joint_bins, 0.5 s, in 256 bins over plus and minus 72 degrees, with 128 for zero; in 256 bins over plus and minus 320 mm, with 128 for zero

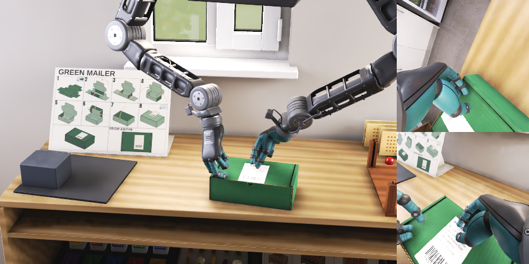R joints -25 45 -74 104 130 27 -84, -33 -59 94, -32 31 -90, 88 46 -16, 10, tips 15 33 124, 24 60 125, 5 57 123, -10 40 66. L joints 0 31 -110 103 -4 -53 -85, -104 25 94, 41 -39 -83, 89 -1 45, 20, tips 15 -29 124, 23 -60 123, 6 -67 125, -10 -40 66. Torso joints 695. Base. Camera -1631 -410 867, 88 30 -38, 32 -95 1

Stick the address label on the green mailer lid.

118 121 129 122 112 130 134 43 128 128 128 128 128 128 128 129 129 128 128 128 128 128 128 128 128 128 128 100 128 128 128 128 128 128 128 128 128 128 128 128 128 128 128 128
